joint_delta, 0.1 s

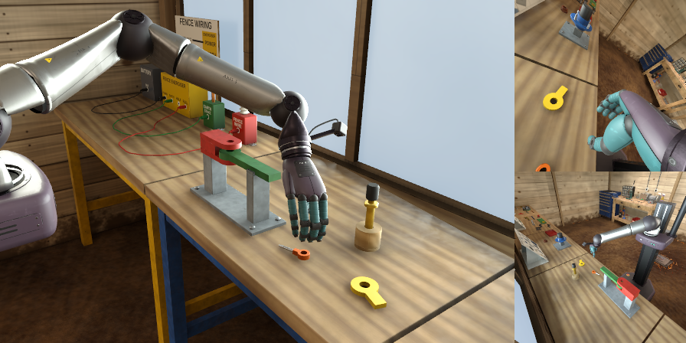R joints -16 73 -60 75 23 57 85, 561 -260 936, 0 0 -100, -42 -91 0, 50, tips 15 15 124, 21 80 126, 4 79 126, -12 80 122, -27 81 109. Torso joints 765. Base. Camera -19 -823 1381, 58 72 -38, 78 -62 0

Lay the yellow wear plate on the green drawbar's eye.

R531496531514492381395501t500500500i500500500m500500500r500500500l500500500 B500500500
